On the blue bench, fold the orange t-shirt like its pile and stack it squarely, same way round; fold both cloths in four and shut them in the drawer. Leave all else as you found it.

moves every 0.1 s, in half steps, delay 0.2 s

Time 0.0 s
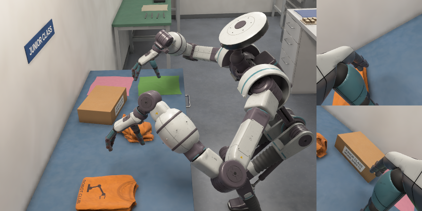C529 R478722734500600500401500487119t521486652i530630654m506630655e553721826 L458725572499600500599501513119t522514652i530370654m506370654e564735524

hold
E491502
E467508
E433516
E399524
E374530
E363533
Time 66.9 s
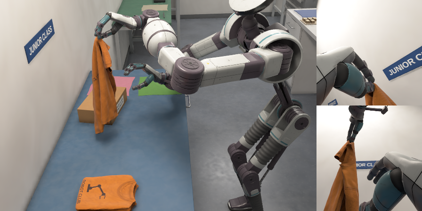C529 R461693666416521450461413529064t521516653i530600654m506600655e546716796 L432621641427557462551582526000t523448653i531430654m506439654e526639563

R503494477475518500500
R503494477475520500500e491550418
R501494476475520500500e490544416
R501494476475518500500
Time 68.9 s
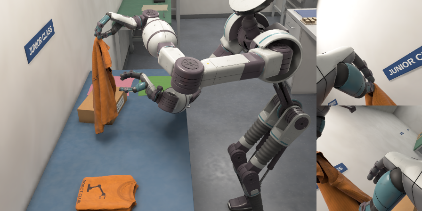C529 R453686646400500502502466594064t521516653i530600654m506600655e540742717 L432621641427557462550582526000t523448653i531430654m506439654e526639563

hold
R491500500
R482500500
R470500500
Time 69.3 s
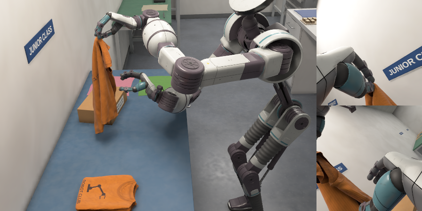C529 R453686646400500501501466594064t521516653i530600654m506600655e540742718 L432621641427557462550582526000t523448653i531430654m506439654e526639563

R464500499
R462500500e483486498
R462500500
R465500502
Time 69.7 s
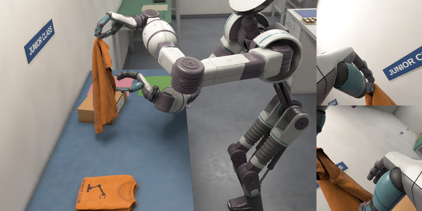C529 R447686646400500501501466594064t521516653i530600654m506600655e538740717 L432621641427557462550582526000t523448653i531430654m506439654e526639563

R470500500
R479500500
R487500500
R493500501
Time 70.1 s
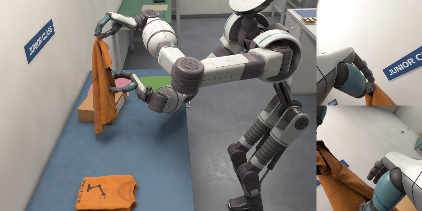C529 R439686646400500501501466594064t521516653i530600654m506600655e535738716 L432621641427557462550582526000t523448653i531430654m506439654e526639563

hold
R500500500
hold
hold
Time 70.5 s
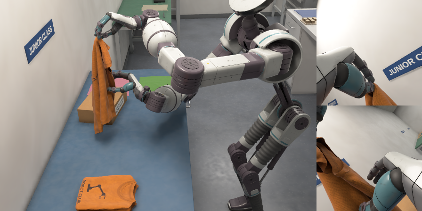C529 R438686646400500501501466594064t521516653i530600654m506600655e535738716 L432621641427557462550582526000t523448653i531430654m506439654e526639563

hold
Rt500502500i500499500m500499500
Rt500505500i500496500m500495500
Rt500506500i500495500
Ri500495500m500495500
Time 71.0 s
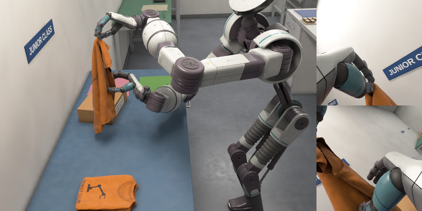C529 R438686646400500501501466594063t521516653i530600654m506600655e535738716 L432621641427557462550582526000t523448653i531430654m506439654e526639563

Rt500504500i500495500m500495500
Rt500504500i500496500m500495500
Rt500504500i500495500m500495500
Rt500504500i500496500m500495500
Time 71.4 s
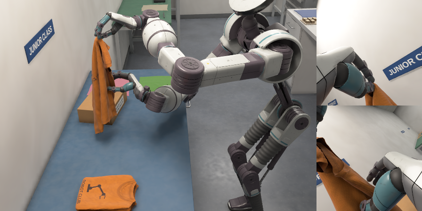C529 R438686646400500501501466594050t521522654i530593654m506593654e535738716 L432621641427557462550582526000t523448653i531430654m506439654e526639563

Rt500504500i500496500m500495500
Rt500505500i500496500m500495500
Rt500505500i500496500m500495500
Rt500505500i500496500m500495500
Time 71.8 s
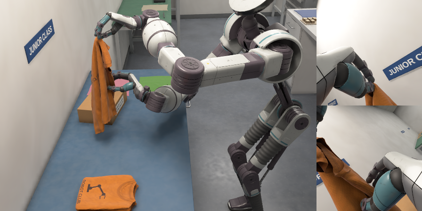C529 R438686646400500501501466594040t522527654i530588654m506587654e535738716 L432621641427557462550582526000t523448653i531430654m506439654e526639563

Rt500505500i500496500m500495500
Rt500505500i500496500m500495500
Rt500505500i500496500m500495500
Rt500505500i500496500m500495500
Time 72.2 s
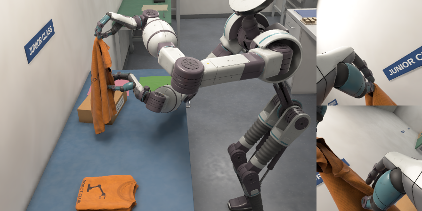C529 R438686646400500501501466594029t522533654i530583654m506581655e535738716 L432621641427557462550582526000t523448653i531430654m506439654e526639563

Rt500505500i500496500m500495500
Rt500506500i500496500m500495500
Rt499506500i500496500m500495500
Rt499506500i500496500m500495500
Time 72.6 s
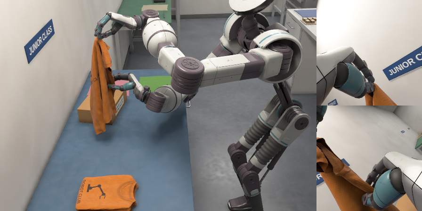C529 R438686646400500501501466594017t522539654i530578654m506574655e535738716 L432621641427557462550582526000t523448653i531430654m506439654e526639563

Rt500506500i500495500m500495500
Rt500506500i500495500m500495500
Rt500506500i500495500m500495500
Rt500506500i500495500m500494500
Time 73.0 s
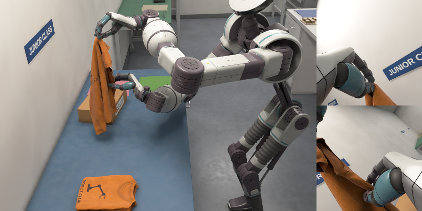C529 R438686646400500501501466594006t521545654i530574655m506569655e535738716 L432621641427557462550582526000t523448653i531430654m506439654e526639563

Rt500507499i500495500m500494499
Rt500508499i500494500
Rt500504498i500493499
Ri500491499m500497499
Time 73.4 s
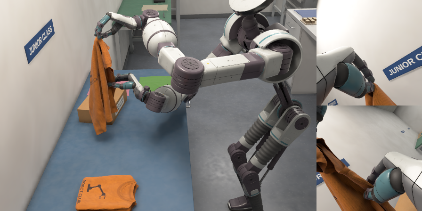C529 R438686646400500501501466594000t521548655i530570655m506565656e535738716 L432621641427557462550582526000t523448653i531430654m506439654e526639563

Rt501513496i500491497m501495498
Rt502524492i499487495m501492496
Rt503534488i499482492m501489495
Rt503533487m501489494
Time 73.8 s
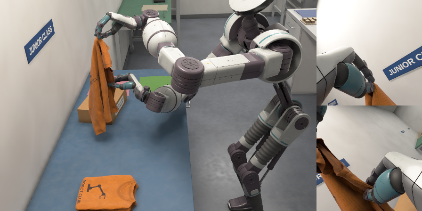C529 R438686646400500501501466594000t521547655i530566655m506563656e535738716 L432621641427557462550582526000t523448653i531430654m506439654e526639563

hold
hold
hold
hold
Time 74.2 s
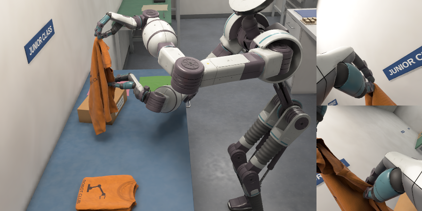C529 R438686646400500501501466594000t522549655i531567656m506563655e535738716 L432621641427557462550582526000t523448653i531430654m506439654e526639563

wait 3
R503496504504498497500 L504498493501502498500
R508492506508496498500 L508496484501506498500
R514488512512494495500 L513494475500510500500
R516484513515494492500 L517492468500512500500e531502451
R518480514517492493500e492494545 L517492464501514498500e535500446
R517480516519492494500 L517492464501514498500e537504447
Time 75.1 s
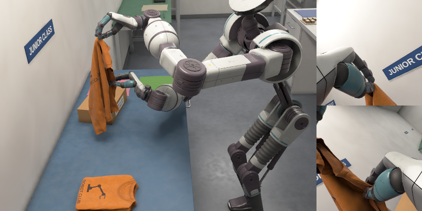C529 R439685648400503498497460592000t522549655i531567656m506563655e535738721 L433621637426557465552582523000t523448653i531430654m506439654e530640556

R517482516520492492500 L516496465501514498500e538506450
R515480515518492491500 L516498465501514498500
R515478515517492493500 L517498464501512498500
R516478513517492493500 L518500466501512498500
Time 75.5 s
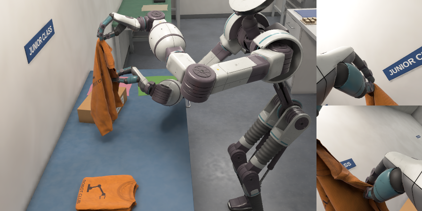C529 R443681650401509494490450586000t523549655i531567656m506563655e534737729 L436619631424558472555581519000t523448653i531430654m506439654e536641547

R515476515517492493500 L518498466501514498500
R515476515517492493500 L517498468501514498500e546504452
R516476513517492493500 L518500466501514498500e546504456
R517474511517492493500 L517500468501514498500e548504456
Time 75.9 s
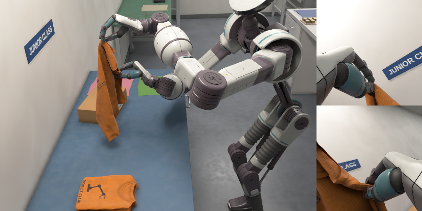C529 R446676654402516489481439577000t523549655i531567656m506562655e533735739 L440619623422559481558581513000t523448653i531430654m506439654e546643535

R517470511517492493500 L517500468501514498500
R517472511518492491500 L517502468501514498500
R514472512518492491500e485476533 L518504471501514498500
R515470510517492493500 L516502470501514498500
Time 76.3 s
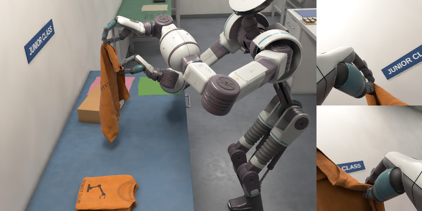C529 R450671656404523486474431567000t523549655i531567656m506562655e531731745 L444619617421560488560580507000t523448653i531430654m506439654e556644526

R515470510517492493500 L516506470501514498500
R514470507518492491500 L518506471501514498500
R514468507518492491500 L518506471501512498500
R515468506518492491500e480468521 L517506473501512498500
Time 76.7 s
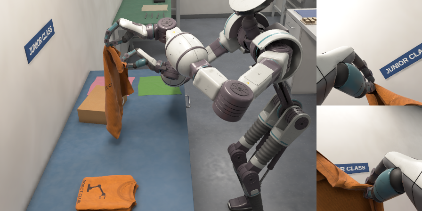C529 R453665658406531484466425556000t523549655i531567656m506562655e528726751 L447621611421561496561579501000t523448653i531430654m506439654e566646519

R515468506518492491500e480466521 L517508473501514498500
R513466505517492493500e479466518 L519508474501514498500
R516466504517492493500 L518508475502514496500
R514466503518492491500 L517510477502514496500
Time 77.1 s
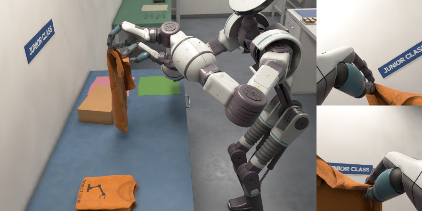C529 R456659659409539484458420543000t523549655i531567656m506562655e524720755 L451622606422562504562578495000t523448653i531430654m506439654e576647513

R514464503518492491500 L517508477501512498500
R515466501518492491500e476460510 L517510477500510500500
R515466501518492491500e477458508 L518510478500508500500
R513462500517492493500e477458506 L517510480501508498500
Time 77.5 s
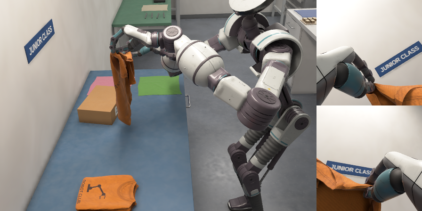C529 R459653659412545484452418532000t523550654i531567656m506562655e521714756 L454624602423563510563577491000t523448653i531430654m506439654e583648510

R514462499517490493500e477458501 L518510483501508498500
R514464499518490491500e478458499 L518512483501508498500
R513464498518492491500e477454497 L518512483
R514462496518492491500e476452494 L517512484
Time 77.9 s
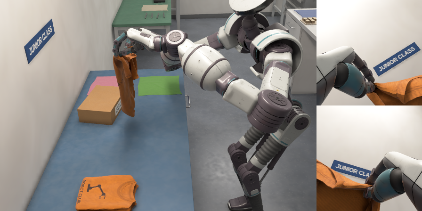C529 R462646659416552485446418518000t523550654i531567656m506562655e516706757 L458626598424564515562577487000t523448653i531430654m506439654e591649507

R514464494516492491500e476452490 L516514486
R514462494515492492500 L518512487
R513466493515494492500 L517510489
R510470494514494494500 L515508490
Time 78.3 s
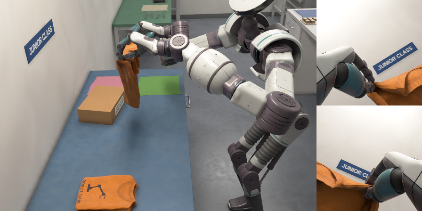C529 R465638658420559487440420504000t523550654i531567656m506562655e511696756 L462629595425564517562577486000t523448653i531430654m506439654e598649505

R507478495512494495500 L510508494
R505484498506496497500 L506506497
R503492499
L501500498
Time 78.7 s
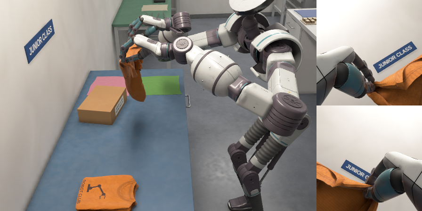C529 R468632657423563490437423493000t523550654i531567656m506562655e507688754 L465631593425564517562577486000t523448653i531430654m506439654e602650503

hold
hold
hold
hold
